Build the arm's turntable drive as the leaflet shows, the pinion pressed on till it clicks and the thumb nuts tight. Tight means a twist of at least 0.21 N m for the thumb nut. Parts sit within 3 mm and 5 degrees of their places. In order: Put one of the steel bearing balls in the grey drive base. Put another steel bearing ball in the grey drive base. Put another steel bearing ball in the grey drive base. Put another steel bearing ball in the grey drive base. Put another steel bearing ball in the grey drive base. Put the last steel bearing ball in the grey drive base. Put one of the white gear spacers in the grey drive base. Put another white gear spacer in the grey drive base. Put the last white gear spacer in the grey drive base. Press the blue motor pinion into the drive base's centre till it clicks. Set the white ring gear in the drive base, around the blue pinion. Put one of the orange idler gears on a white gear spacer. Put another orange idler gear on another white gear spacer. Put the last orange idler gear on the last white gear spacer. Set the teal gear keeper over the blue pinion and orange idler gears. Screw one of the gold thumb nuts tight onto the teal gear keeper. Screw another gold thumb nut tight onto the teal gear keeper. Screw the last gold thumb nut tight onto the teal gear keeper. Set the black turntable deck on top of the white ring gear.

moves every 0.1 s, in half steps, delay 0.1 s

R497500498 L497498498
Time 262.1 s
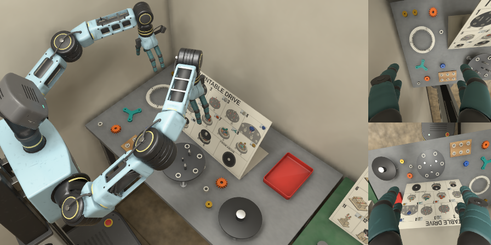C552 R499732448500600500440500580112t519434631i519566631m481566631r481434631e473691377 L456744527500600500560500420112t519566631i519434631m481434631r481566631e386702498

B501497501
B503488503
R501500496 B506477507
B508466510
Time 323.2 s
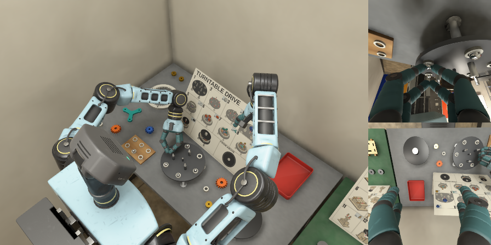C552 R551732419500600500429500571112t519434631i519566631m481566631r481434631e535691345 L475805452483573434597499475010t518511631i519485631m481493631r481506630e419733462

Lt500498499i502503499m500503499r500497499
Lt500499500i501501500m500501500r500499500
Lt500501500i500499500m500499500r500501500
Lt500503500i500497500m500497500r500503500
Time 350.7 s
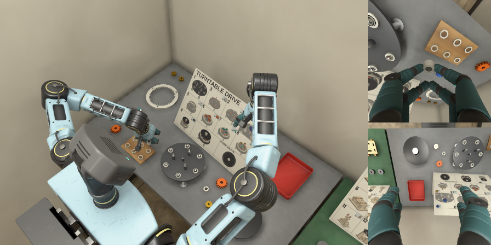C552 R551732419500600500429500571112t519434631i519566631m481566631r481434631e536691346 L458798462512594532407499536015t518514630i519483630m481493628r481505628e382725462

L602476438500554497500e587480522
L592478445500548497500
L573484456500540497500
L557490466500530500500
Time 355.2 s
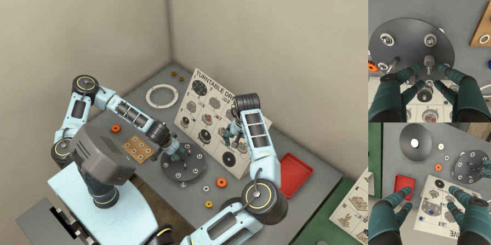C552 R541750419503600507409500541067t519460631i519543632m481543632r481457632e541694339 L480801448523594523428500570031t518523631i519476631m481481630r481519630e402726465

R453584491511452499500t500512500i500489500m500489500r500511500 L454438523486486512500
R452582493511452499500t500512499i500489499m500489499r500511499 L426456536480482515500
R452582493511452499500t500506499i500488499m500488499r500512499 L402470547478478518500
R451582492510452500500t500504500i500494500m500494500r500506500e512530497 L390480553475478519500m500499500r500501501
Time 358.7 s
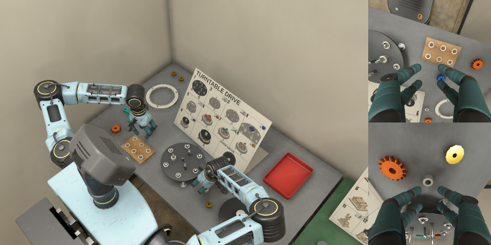C552 R508815417476594524430500429029t519477631i519523631m481523631r481477631e549728341 L448789465501600500413501550031t518523631i519476631m481477631r481523631e372724458

R504528498
R501524496
R500516497503500500500
hold
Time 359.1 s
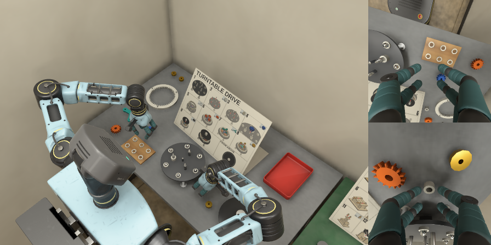C552 R509820417476594524430500429029t519477631i519523631m481523631r481477631e548730343 L448789465501600500413501550031t518523631i519476631m481477631r481523631e372723458

hold
R500500497500500500500
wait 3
Rt500504500i500495500m500495500r500505500
hold
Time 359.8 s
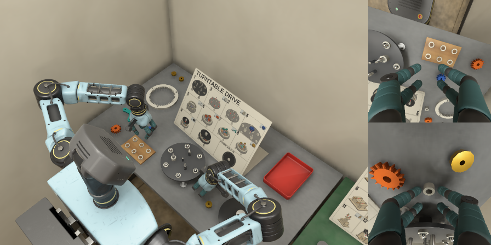C552 R509821417476594524430500429029t519477631i519523631m481523631r481477631e548730343 L448789465501600500413501550031t518523631i519476631m481477631r481523631e372723458

Rt500504500
R501498498t500504500i500495500m500495500r500505500
Rt500504500
Rt500501500i500497499m500498499r500502499
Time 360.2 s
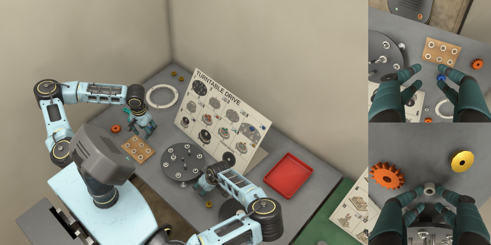C552 R509821417476594524430500429019t519482631i519518631m481517631r481483631e548730343 L448789465501600500413501550031t518523631i519476631m481477631r481523631e372723458

Rt500504498i500491497m500493497r500507497
Rt500508497i500485494m500487495r500513495
Rt500510496i500485494m500487495r500513495
R500496497t500510496i500485494m500490496r500510496
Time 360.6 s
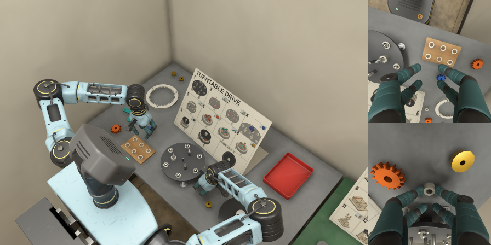C552 R509821417476594524430500429016t519483630i519515631m481508628r481492628e548730343 L448789465501600500413501550031t518523631i519476631m481477631r481523631e372723458

R500492497t500511496i500485494
R500488497t500510497i500484494
R500480497
R500474497
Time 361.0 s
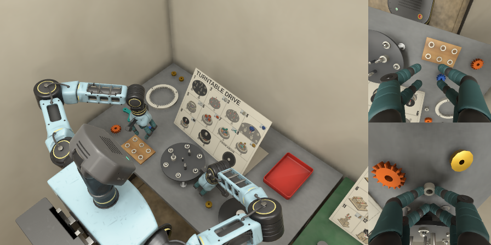C552 R509819417476594524430500429015t519484630i519515631m481506627r481494627e548729342 L448789465501600500413501550031t518523631i519476631m481477631r481523631e372723458

R500470497
R498474499
R498480499
hold
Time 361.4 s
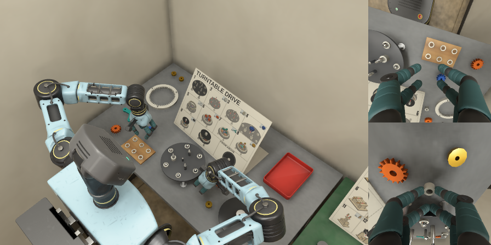C552 R509815417476594524430500429015t519484630i519515631m481506627r481494627e549728341 L448789465501600500413501550031t518523631i519476631m481477631r481523631e372723458

hold
hold
hold
R498488496500494500500
R495474493500486500500
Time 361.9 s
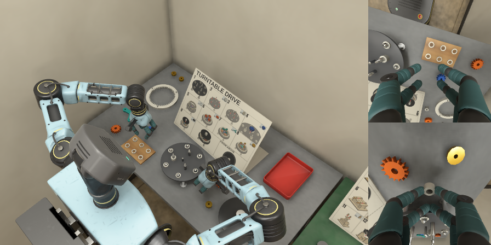C552 R509814417476594524430500429015t519484630i519515631m481506627r481494627e549727341 L448789465501600500413501550031t518523631i519476631m481477631r481523631e372723458

R481456488500474500500
R463442479500462500500
R442434470500452500500
R427434463500446500500
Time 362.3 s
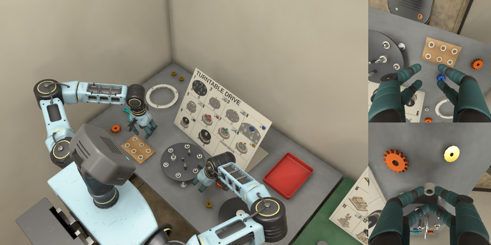C552 R506808416473594521439500421015t519484630i519515631m481506627r481494627e549725340 L448789465501600500413501550031t518523631i519476631m481477631r481523631e372723458

R427440463500448500500
R435450467500454500500
R453464476499466502500
R468476482499478502500
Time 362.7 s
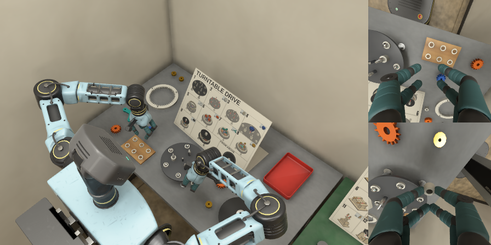C552 R493797410468594512467501405015t519484630i519515631m481506627r481494627e548720342 L448789465501600500413501550031t518523631i519476631m481477631r481523631e372723458

R483486489499488502500
hold
hold
hold
